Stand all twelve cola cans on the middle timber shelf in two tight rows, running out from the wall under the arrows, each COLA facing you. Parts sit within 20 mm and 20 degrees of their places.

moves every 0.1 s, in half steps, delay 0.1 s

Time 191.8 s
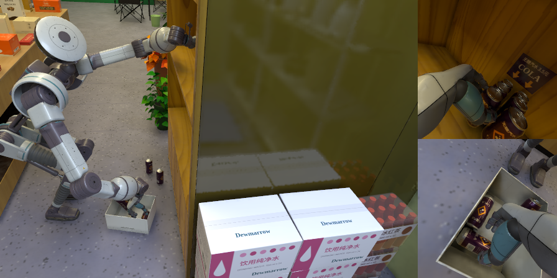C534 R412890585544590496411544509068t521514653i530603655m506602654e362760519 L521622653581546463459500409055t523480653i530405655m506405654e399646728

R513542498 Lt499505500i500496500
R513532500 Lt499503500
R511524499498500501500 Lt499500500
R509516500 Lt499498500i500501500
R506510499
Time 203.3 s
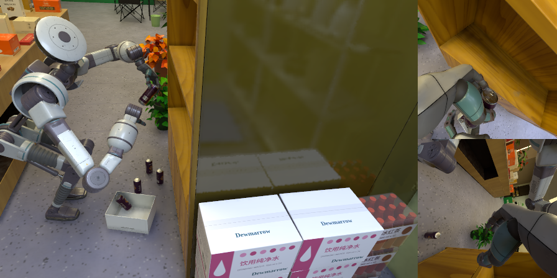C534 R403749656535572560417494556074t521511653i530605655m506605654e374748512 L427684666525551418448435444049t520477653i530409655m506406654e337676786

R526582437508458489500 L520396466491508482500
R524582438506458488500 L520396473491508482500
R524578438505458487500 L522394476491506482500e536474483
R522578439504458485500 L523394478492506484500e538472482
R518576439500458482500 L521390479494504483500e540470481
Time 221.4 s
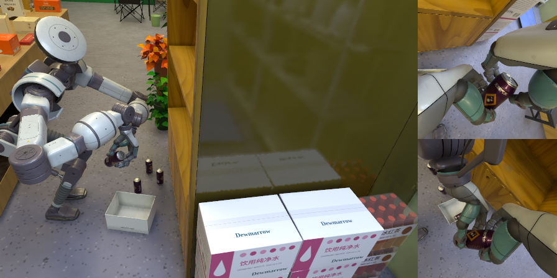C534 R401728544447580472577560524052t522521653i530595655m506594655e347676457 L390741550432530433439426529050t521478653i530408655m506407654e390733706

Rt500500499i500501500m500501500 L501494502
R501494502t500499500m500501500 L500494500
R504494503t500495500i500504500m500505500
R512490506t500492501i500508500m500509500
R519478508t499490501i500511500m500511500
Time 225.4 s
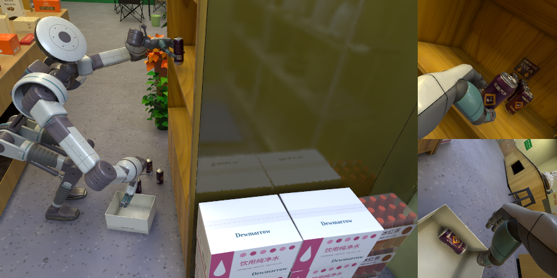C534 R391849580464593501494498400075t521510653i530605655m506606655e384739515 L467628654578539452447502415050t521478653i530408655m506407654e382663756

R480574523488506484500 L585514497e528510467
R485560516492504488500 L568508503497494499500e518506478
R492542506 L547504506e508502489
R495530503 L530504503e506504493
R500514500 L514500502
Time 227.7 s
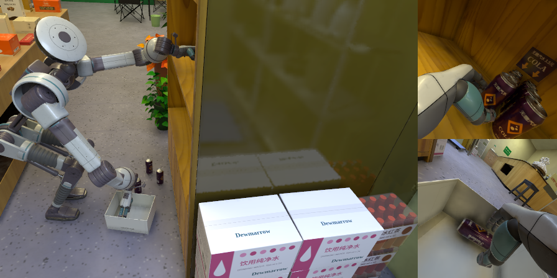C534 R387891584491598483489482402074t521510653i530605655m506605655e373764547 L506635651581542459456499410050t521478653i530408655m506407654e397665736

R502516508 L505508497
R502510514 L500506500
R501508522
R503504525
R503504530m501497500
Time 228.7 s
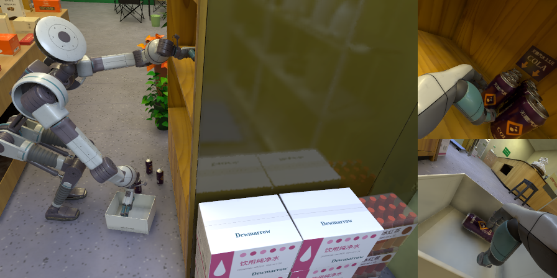C534 R388893595492598482489481402075t521510653i529606654m506604654e372766559 L507636651582541459456499410050t522478653i530408655m506407654e397666736

R502508528
R501504526
R503496521i500501500
R503486512i500502500 L502504499
R501478502i500503500
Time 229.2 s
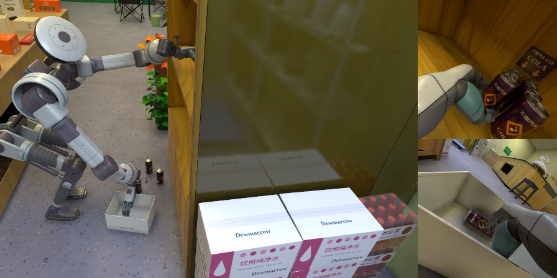C534 R388894601492598483489483402073t521510653i530602654m506605654e372767563 L507636651582541459456499410050t522478653i530408655m506407654e397666736

R499472489
R498466472
R497462457
R495460447
R497460446
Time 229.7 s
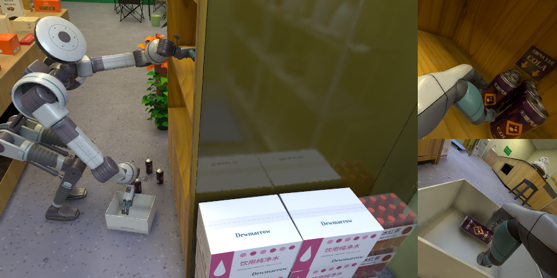C534 R388885595492598484489483402074t521511654i530605654m506605654e376762549 L507636650582541459456499410050t522478653i530408655m506407654e397666736

R497466455
R497476466
R497488484
R501496493
hold
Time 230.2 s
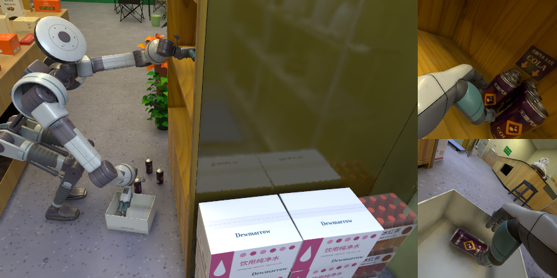C534 R387879586492598484489483402074t521511654i530605654m506605654e377759540 L507636650582541459456499410050t522478653i530408655m506407654e397666736

hold
L500500500500500500500
hold
hold
hold
L500498500
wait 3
R500500500499500498500t500499500 Lt503471494i500519496m499511497
R500504500500498496500t500501500 L500500500t501486498i500509499m500505499
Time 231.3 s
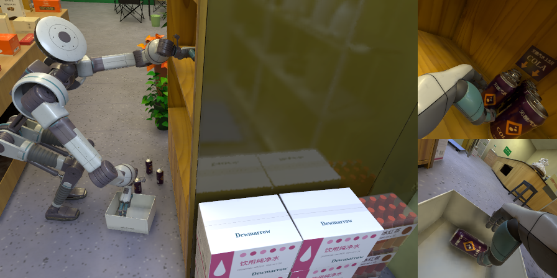C534 R387879586492598484489483402074t521511654i530605654m506605654e377758540 L507636650582541459456499410050t522478653i530408655m506407654e397666736

R502508499500498491500 Lt501500500i499500500m501500500
R506514499500496482500 Lt500501500i500499500m501499500
R508522498499496474500 Lm500499500
R507532497499494474500e497508521 Lt500499500i500499500m500499500
R507538497498496477500e505506533 Lt500501500i500499500m500498500
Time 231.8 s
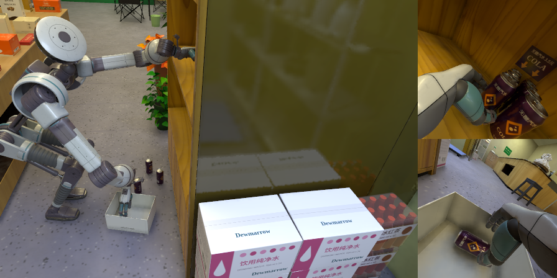C534 R389882586506598483489484402074t521511654i530605654m506605654e376760542 L507636650582541459456499410055t521481653i530406655m506405655e397666736

R509544496499498483500e501510535 Lt500504500i500495500m500494500
R504548494500498491500 Lt500504500i500495500m500495500
R503548492 Lt500502500m500498500
R503544492
R502536495
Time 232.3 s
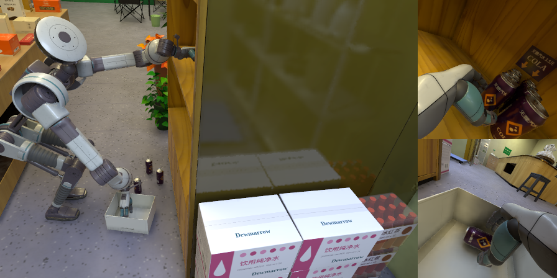C534 R391893585516597483490484402073t521511654i530605654m506605654e374763549 L507636650582541459456499410063t521484653i530401655m506400655e397666736

R502528495 Lt500499500
R500524496
R500524496i499497501m499496501
Rm499495501
Rm499496500 L500500500
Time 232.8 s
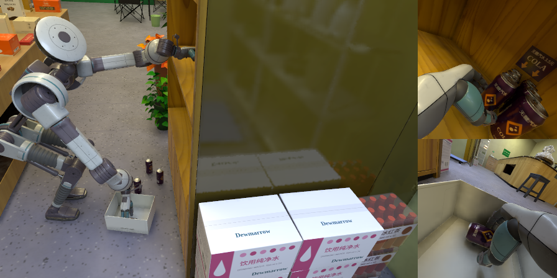C534 R391898584515597481490482402075t521511654i530606655m506607655e372766554 L507636650582541459456499410062t521483653i530401655m506401655e397666736

Ri500498500m500497500
Ri500500499
hold
Rm500500499
R500504496t500501500i500498500m500499499
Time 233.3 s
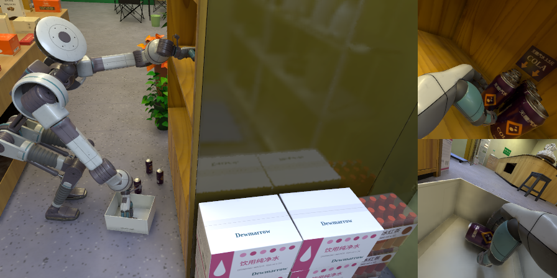C534 R391899584516597482490483402072t521511654i529604654m505603655e371766554 L507636650582541459456499410062t521483653i530401655m506401655e397666736

R500510496t500504500i500494501
R500514496t500508500i500491500
R500512496t500510500i501500500
Rt500511500i500502500
Rt500510500i500503500m500501500
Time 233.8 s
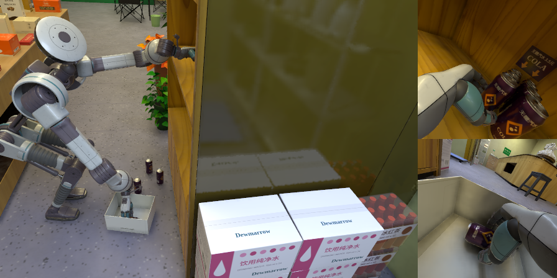C534 R392901584516597482490483402062t522518654i530599655m505601654e371767555 L507636650582541459456499410062t521483653i530401655m506401655e397666736

Rt500499499i500498500m500499500
R500502496502500499500t500506498i500491499m500496499
Rt501518496i500483498m501492499
Rt502526494i500481497m501491498
hold
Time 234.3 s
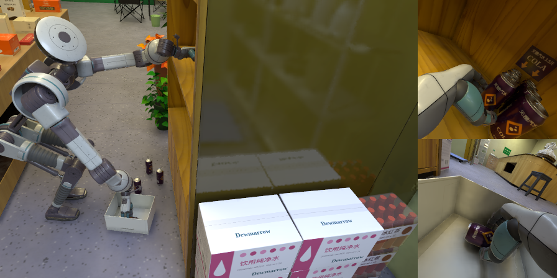C534 R392901584516597482490483402053t521525653i530598654m506599654e370767555 L507636650582541459456499410062t521483653i530401655m506401655e397666736

R499500498t502528493i499480497m500489498 L498500501
R500492500 L493498503
R500484500500500500500 L484494508
R501470502t503529493 L469488515
R502458499 L457482520e483492526
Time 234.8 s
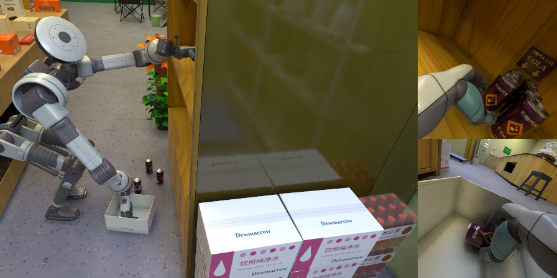C534 R391899584516597482490484402051t521525653i529596654m506597654e372766553 L505635651582541459456499410062t521483653i530401655m506401655e396666738

R503442501 L440480522496504502500e474492539
R500432500 L426482522493506503500e469496546
R501426502 L414488519489510505500e464506550
R502424499498500501500 L404492512486514509500e463514548
R503422501 L398498504481520511500e459518550
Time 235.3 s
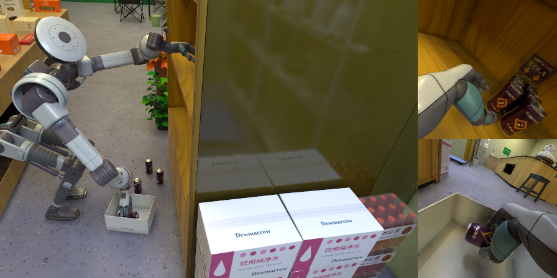C534 R391885584517597482490484402051t522525653i529596654m506597654e377760544 L489631656579540455453495412062t521483653i530401655m506401655e390666746

R502422499e536458472 L395504497476524516500e457522549
R501424502e544450481 L393512493475526516500e456526547
R503424501e540452481 L392514491475526518500e455526545
R502426504501500502500e529462477 L395518492476526520500e454528544
R503428505502498504500 L399520492475528523500e453528542
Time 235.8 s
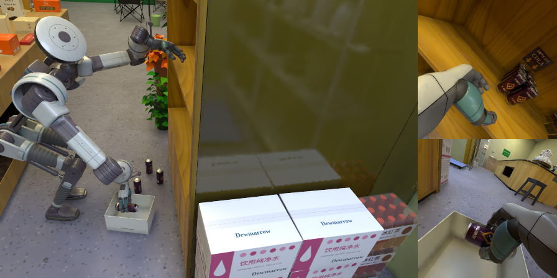C534 R392866584517597482490484402051t522525653i529596654m506597654e386749537 L462633655564537433439472426062t521483653i530400655m506401655e379671759

R507436514504496505500 L407528495476528525500e451530541
R510444526507494506500e534460497 L414538501480526527500
R515454537512490507500e543450511 L428550507483522530500
R520460548515488508500e538454511 L442562514486520531500
R520468557520484510500e527466505 L462578522489516532500
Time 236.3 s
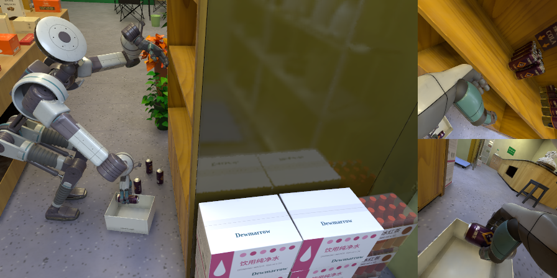C534 R393851589514598489495489401051t522525653i529596654m506597654e394739534 L438641653541534415434447447062t521483653i530400655m506401655e367679769

R520472566523482511500 L478590528492514530500
R520470570525482510500 L492600535497510530500
R518466571526484508500 L503606539498504529500
R514460571525484506500 L506608541499500527500
R510458573526484503500 L507606543500498524500
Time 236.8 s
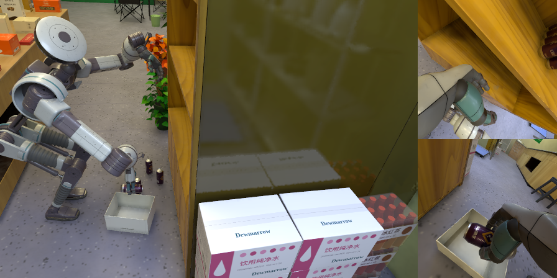C534 R398842609505599512511511401051t522525653i529596654m506597654e400731535 L433667662523537410448426456062t521483653i530400655m506401655e350691778

R508452574525484501500 L501604544504496522500
R505448571524484500500 L494604543504492522500e448510522
R502444570523484498500 L480602542506490522500
R501440568521486497500e518476509 L469598543505490520500
R502438565517486494500e518474516 L455592541504488518500
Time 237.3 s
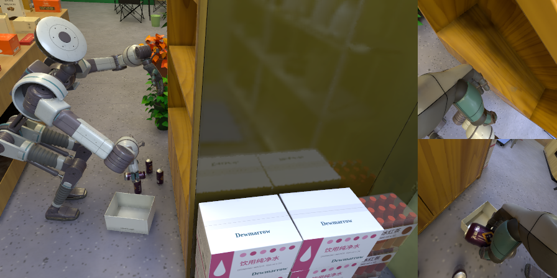C534 R399831626502595530524529407051t522525653i529596654m506597654e403727535 L432691671520542412464419453062t521483653i530400655m506401655e339694783

R505436566515486491500e518474520 L444590540504488518500
R504434565513484490500e519476526 L433586536504488518500
R506432564510484489500e522474532 L428584534504488518500
R509432562507482486500 L425582533504486518500
R507432561507480486500 L428580534504486518500
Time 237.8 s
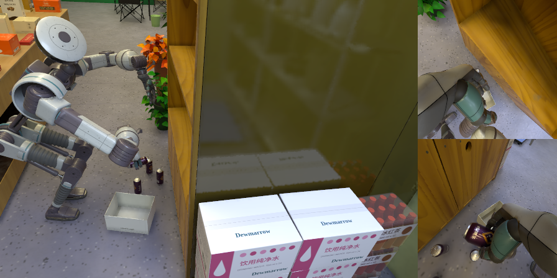C534 R400814643505591542538537415051t522525653i529596654m506597654e408720541 L417715681522548415482416448062t521483653i530400655m506401655e318690790

R504432560504480485500 L432584534505486520500
R500430562502480486500 L441588534507484523500
R495432564502478486500 L453594536507484525500
R492434563502476486500 L464596537507484525500
R487436561502476486500 L477596535508484527500
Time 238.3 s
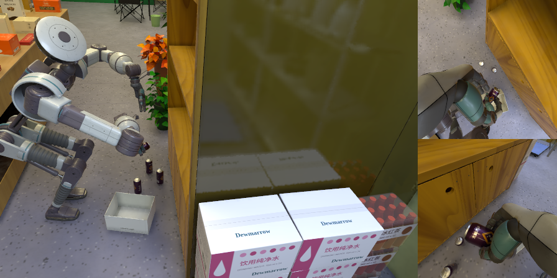C534 R401795661508588546559533427051t522525653i529596654m506597654e414711556 L400740691524556421508418444062t521483653i530400655m506401655e302682793

R484440556503478488500e518462551 L488592535508484527500
R487450548504480489500 L497580530507486523500
R487460539503484492500 L499566525507488519500
R489470527502488495500 L501546517506492513500
R492480519501492497500 L502532510504496509500
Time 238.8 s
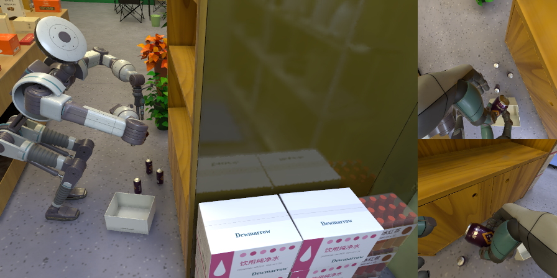C534 R398784673509587549573528438051t522525653i529596654m506597654e417704565 L398759699522564426529424442062t521483653i530400655m506401655e305688792

R497488508 L503516505503498505500
hold
R500498500
hold
L500500500
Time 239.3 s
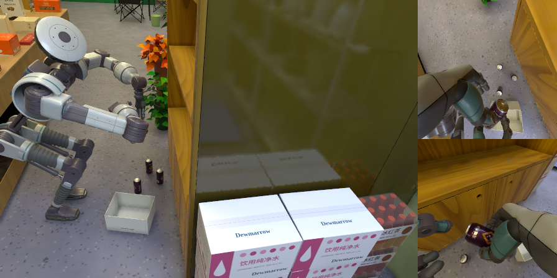C534 R396781676508586550576527441051t522525653i529596654m506597654e418703567 L398764700520566428534426442062t521483653i530400655m506401655e306691791

hold
R499502498 L500504500501500502500t500504500i500497500m500496500
R498508496502502504500 L498512501502502504500t500505500i500495500m500495500
R493520499501506506500 L495524503503504505500
R486534504498508505500 L491538504506506508500e515516495
R478548510497510504500t502529493i500481497 L489550505508506512500
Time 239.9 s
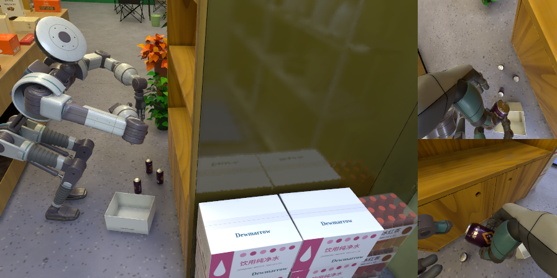C534 R396784675507586550574529439051t522525653i529596654m506597654e417705567 L398767701517568429535428440071t521487653i530396655m506396655e307693791

R471562514496512502500 L487560506509506514500
R469566515495510498500 L486564507509504514500
R468562517494508496500 L486558504507502510500
R475548516493506494500 L488546503508500507500
R481538511493504494500 L489532501
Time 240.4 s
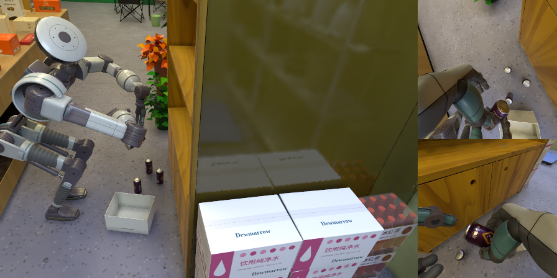C534 R388801679512589545568526431051t521525653i530596655m506597654e411719579 L394783702506574433540437434071t521488653i530396655m506396655e312702788

R490522507 L493520499504498503500
hold
hold
hold
R498498501
hold
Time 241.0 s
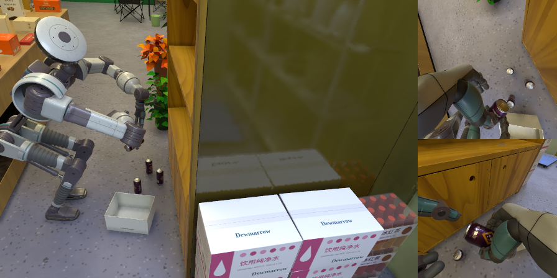C534 R387804680514589543568523431051t521525653i530596655m506597654e410721582 L393786702506575434541438433071t521488653i530396655m506396655e313703787

hold
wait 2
L501508493
L501518484
L502532472
L505542464502500499500
